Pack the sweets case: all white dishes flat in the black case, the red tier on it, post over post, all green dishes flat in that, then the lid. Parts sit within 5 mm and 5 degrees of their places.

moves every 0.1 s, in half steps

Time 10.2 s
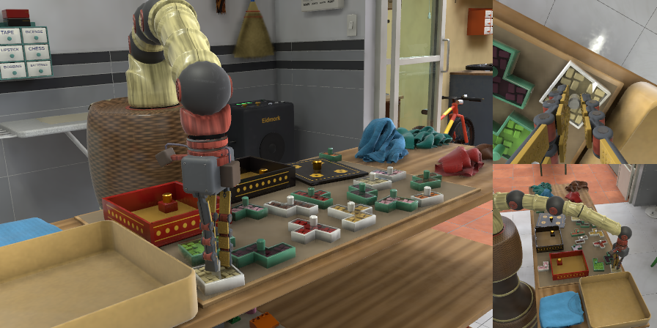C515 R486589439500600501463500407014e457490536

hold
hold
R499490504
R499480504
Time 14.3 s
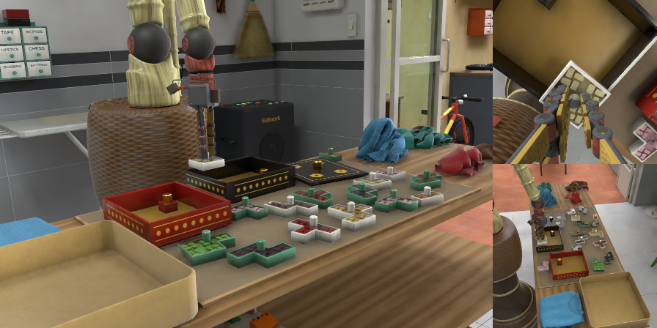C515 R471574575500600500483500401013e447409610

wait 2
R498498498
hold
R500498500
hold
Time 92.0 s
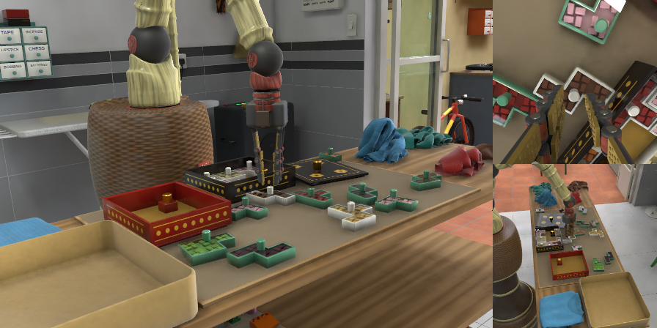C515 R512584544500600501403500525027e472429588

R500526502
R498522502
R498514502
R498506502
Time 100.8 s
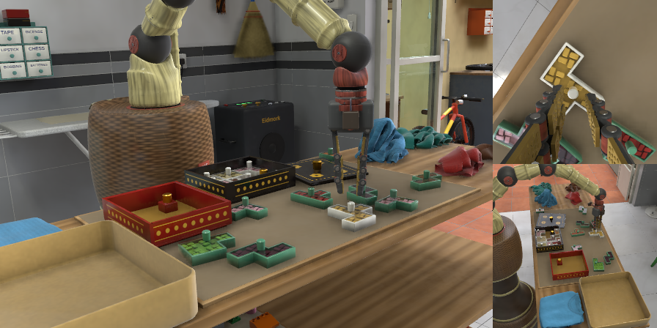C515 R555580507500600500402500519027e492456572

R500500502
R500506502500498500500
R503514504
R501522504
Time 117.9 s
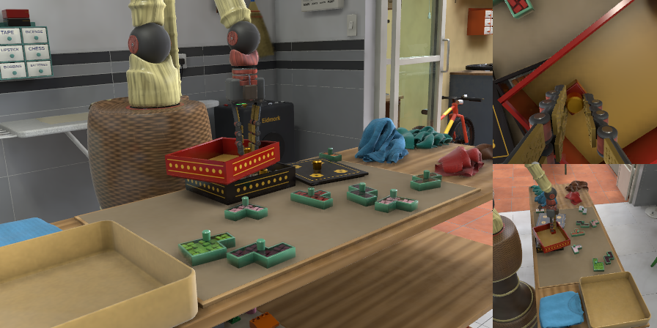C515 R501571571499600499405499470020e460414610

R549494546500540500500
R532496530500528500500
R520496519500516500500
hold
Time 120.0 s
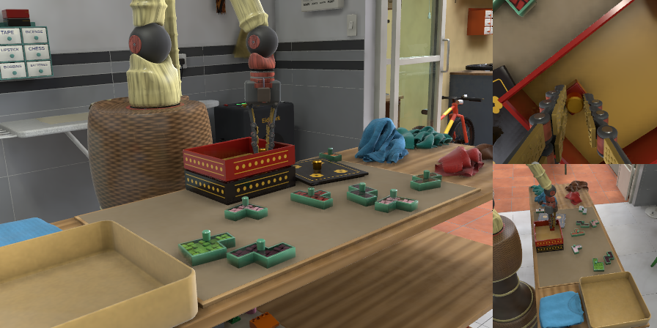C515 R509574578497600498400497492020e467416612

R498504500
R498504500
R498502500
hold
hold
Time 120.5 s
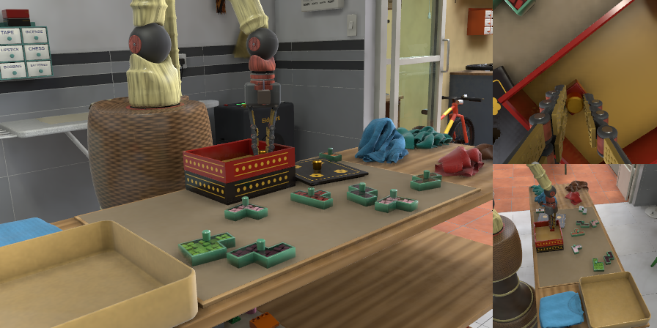C515 R509575579497600498400497492020e468417611

R498500500500500500510
hold
hold
hold
hold
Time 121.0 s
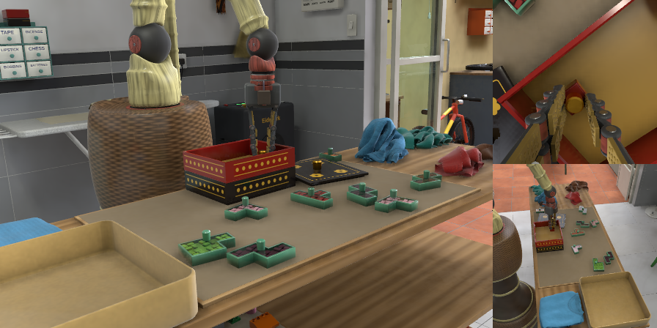C515 R509576579497600498400497492029e468417611

hold
hold
hold
R498484500500500500497
R498470500
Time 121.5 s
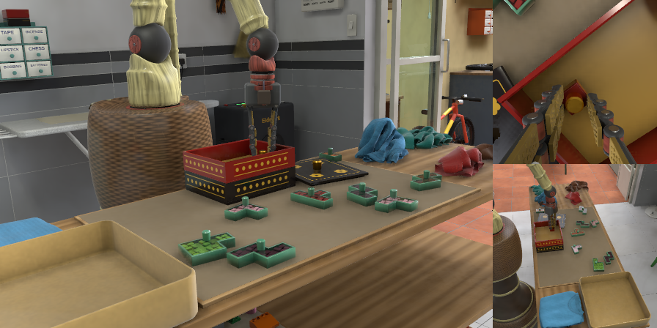C515 R509575579497600499400497492031e468417611

R498452498
R495446497
R492458477
R485480454
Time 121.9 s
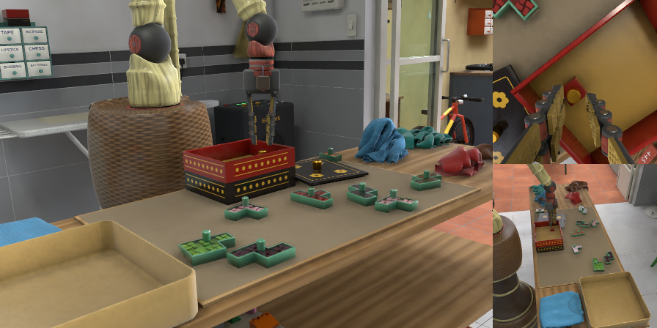C515 R508566577497600498400497492027e462412614

R476496419502498500500
R469498390
R461498369500496498500
R457498362
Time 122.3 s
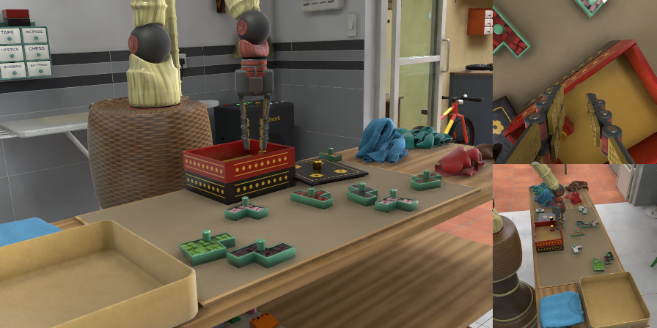C515 R503566556498600500400498491027e461415604

R457498358498496498500
R457496358
R459496359498496500500
R459498361
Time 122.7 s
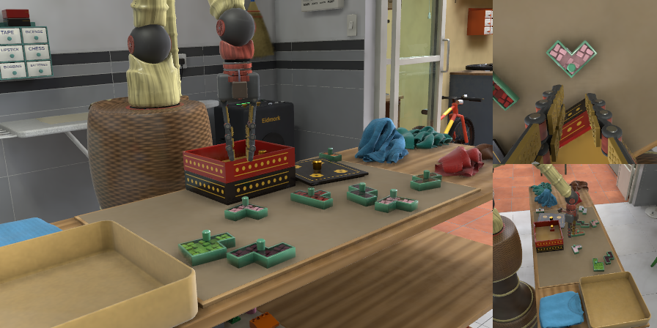C515 R495566527499600500401499488027e458420588

R459502359498496500500
R459508359498496498500
R459524361
R460542363498498498500
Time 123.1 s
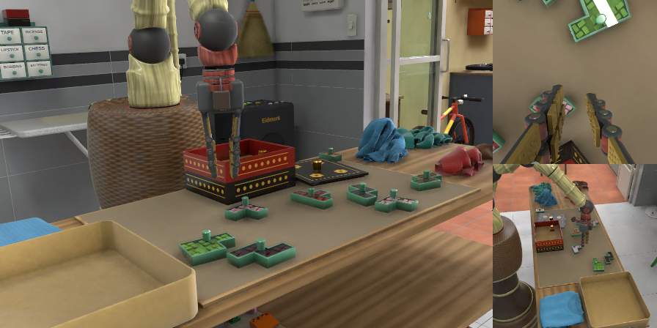C515 R487568498500600501401500486027e455431571

R462558375498496500500
R467560392
R478544425
R487522456
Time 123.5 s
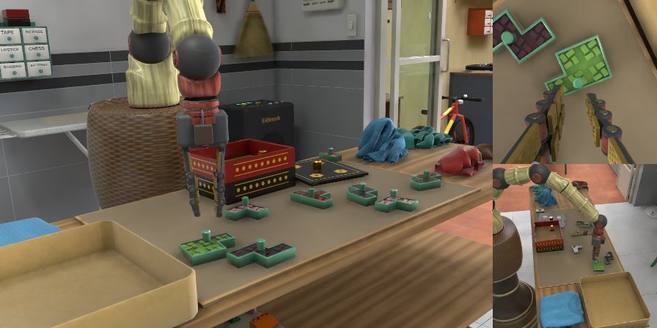C515 R480580475500600502401500484027e453448555

R494502481496500499500
hold
hold
hold
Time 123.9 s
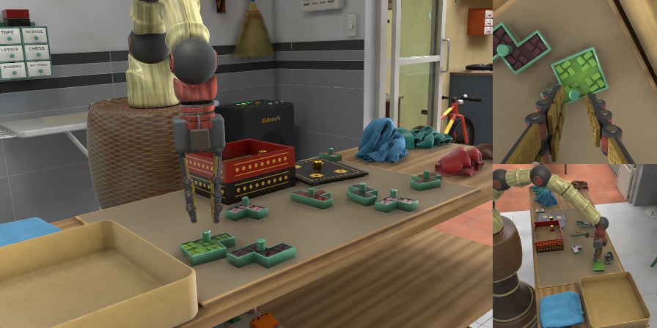C515 R479580473500600500401500484027e453450553

hold
hold
R501496504
hold
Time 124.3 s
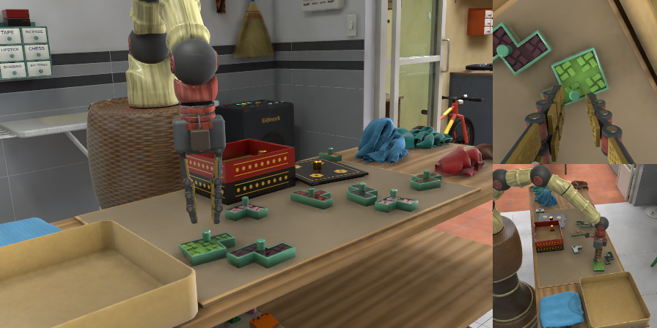C515 R479581472500600500401500484027e453450553

hold
hold
R499504504500498500500
R499514504
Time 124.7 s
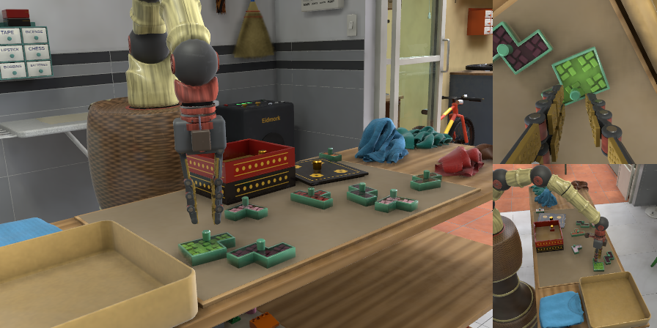C515 R480582473500600500401500483027e453450553

R499524504
R498526502
R498524502
R498520502
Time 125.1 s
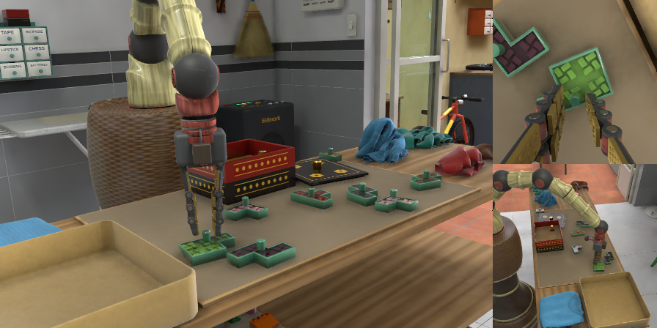C515 R480587473500600500401500483027e454454552

R499512504
R499506504
hold
hold
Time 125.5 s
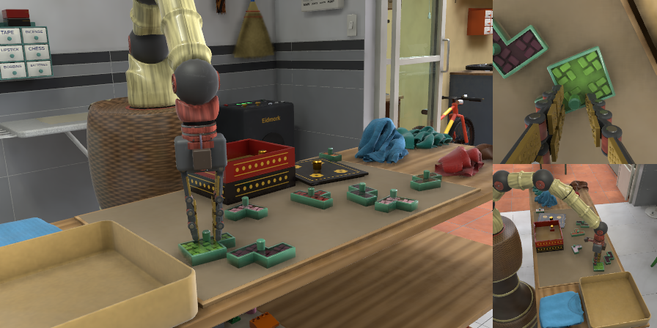C515 R479589473500600500401500483027e454455551

R500494502500500500473
hold
hold
R498496502
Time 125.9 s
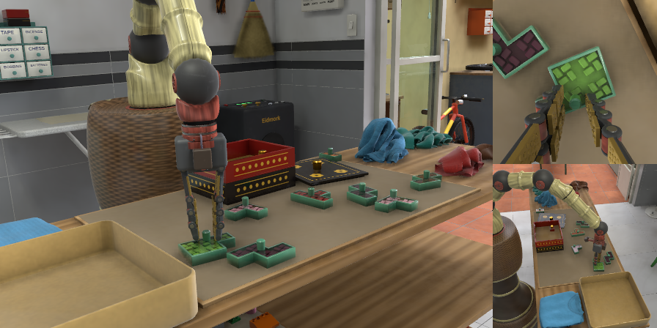C515 R480589473500600501401500483027e454455551

hold
hold
hold
hold
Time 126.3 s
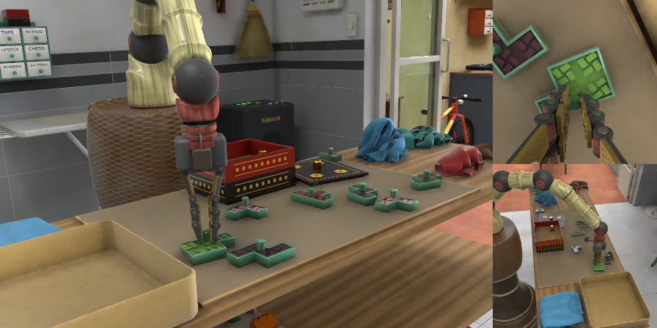C515 R479589473500600500401500483014e454455551

hold
hold
hold
R498486502
R498476502
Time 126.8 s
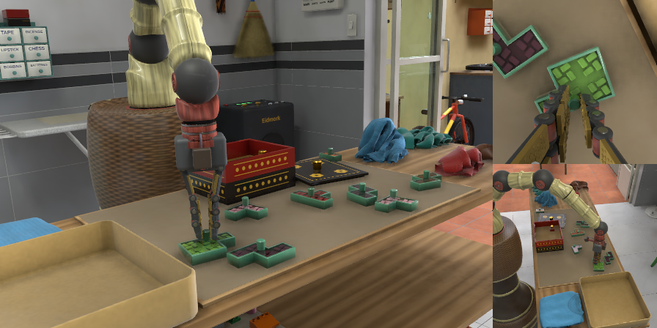C515 R479588473500600501401500483013e454455551

R500458502
R499450504
R498450502
R498458502
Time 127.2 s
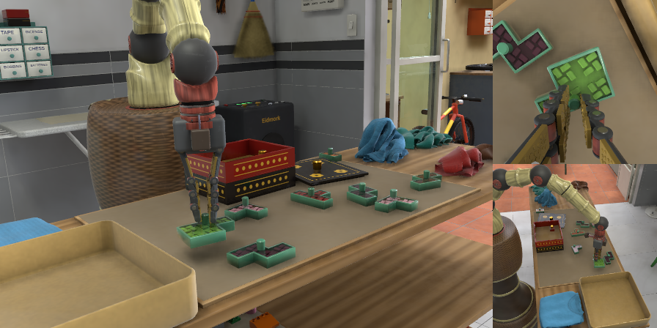C515 R479580473500600500401500483013e453450554

R500474502
hold
hold
hold
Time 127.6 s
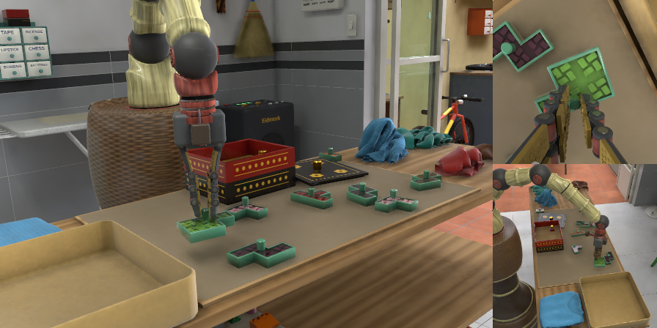C515 R480578473500600501401500483013e453449554

hold
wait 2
R496494503
hold
hold
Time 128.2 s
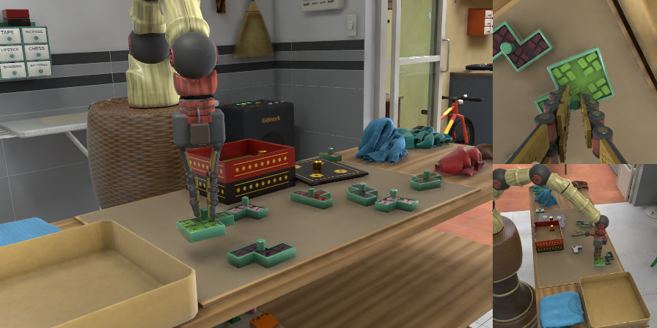C515 R479578473500600501401500483013e453448554

hold
R501480518498504500500
R505462538500510500500
R511432569500522500500
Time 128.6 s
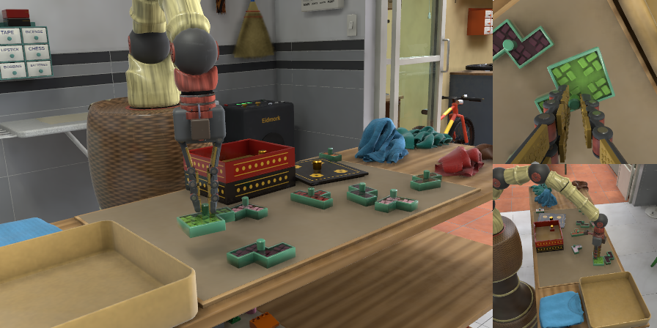C515 R480575476500600500401500486013e453444557

R517414599500532500500
R524410624500538500500
R529426641502544500500
R530454647504546501500
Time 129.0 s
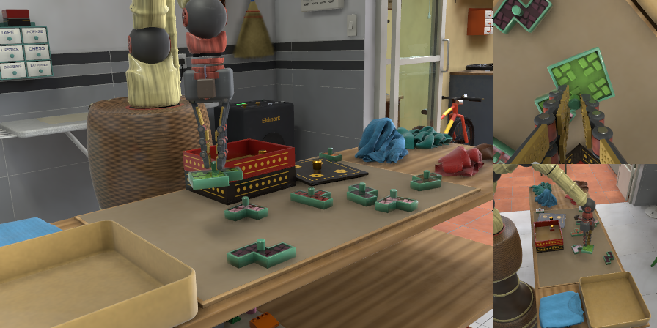C515 R484559499501600499401501512013e452425576

R530476645504548501500
R528492645504546501500
R528494647502546500500
R529496649502548500500
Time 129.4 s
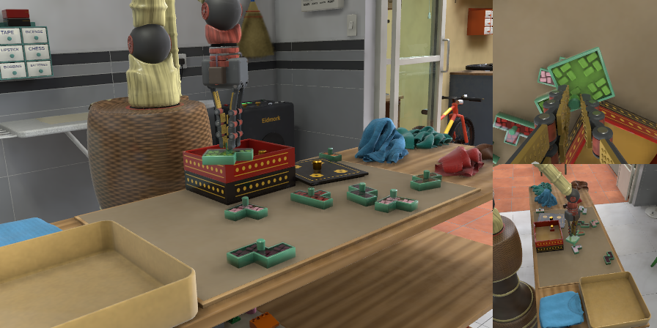C515 R490557528500600499410500544013e453415594

R529494649502548500500
R530496649502546500500
R530496647502546500500
R528498647502548500500
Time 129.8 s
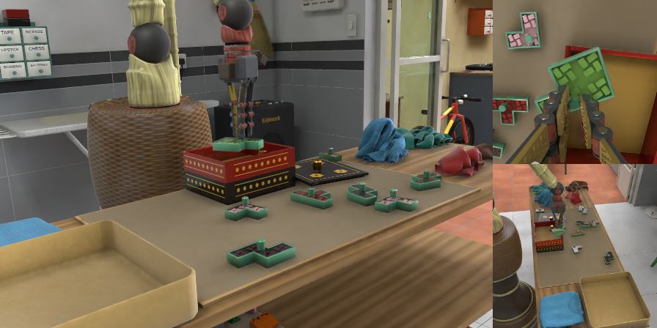C515 R496557558500600499429501571013e452409611

R528496647502548500500
R527498643502544500500
R526498634504542499500
R521504608504534499500
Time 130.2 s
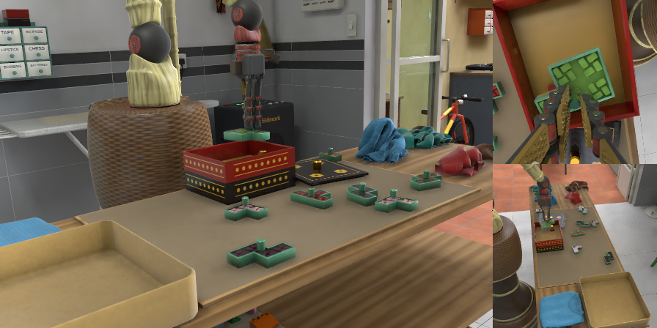C515 R502557587500600498455501589013e450405625

R515514577504526499500
R508534543504514499500
R501548518
R499546504502502498500
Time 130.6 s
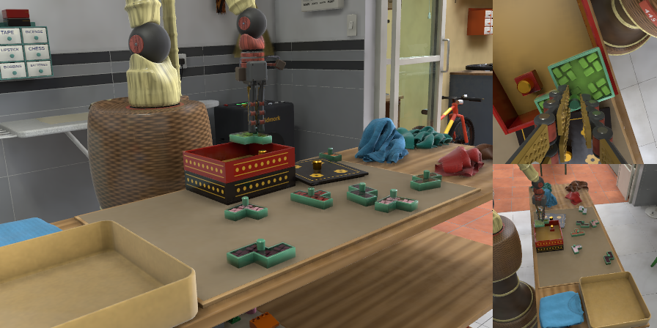C515 R504563598500600500466500594013e455407626

R498530500500502498500
R496512501
R496502501
hold
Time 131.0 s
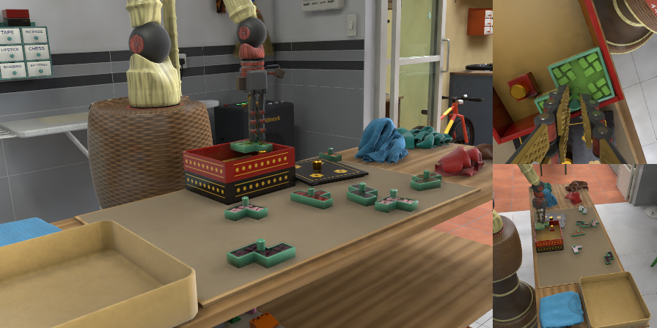C515 R504568598500600500467500594013e458409624

hold
hold
hold
R498496498
R497498496
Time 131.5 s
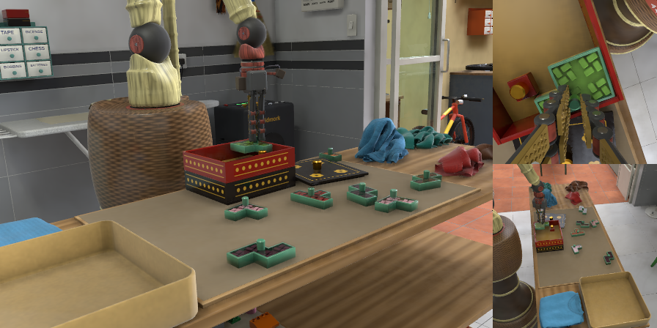C515 R504568598500600500467500594013e458409624

hold
hold
R498496498
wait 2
R496500503500498500500
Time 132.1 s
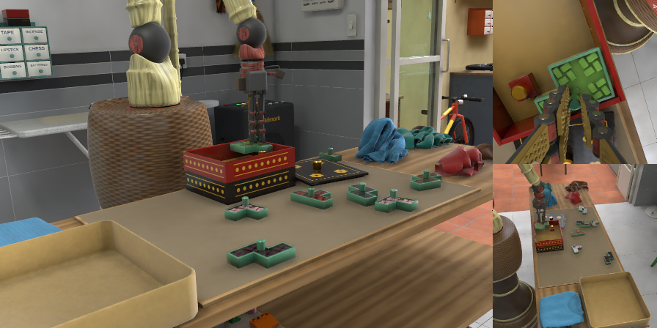C515 R504568598500600500466500594013e458410624

R496506503500496500500
R496512503
R498514500
R500514500
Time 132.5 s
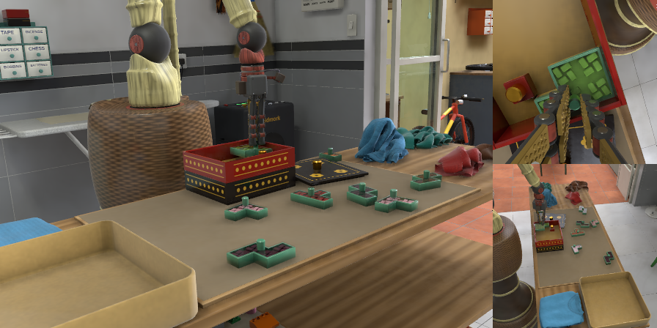C515 R504572598500600500465500594013e460411623

R500512500
R500510500
R500508500
R498506500
